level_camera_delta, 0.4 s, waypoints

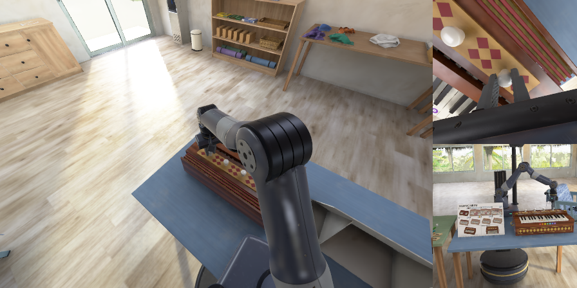R -27 594 431, 0 100 1, -92 1 -39, 22. Base. Camera 775, 0 78 63, 100 0 0

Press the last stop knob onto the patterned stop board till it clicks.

R499499500500500500525
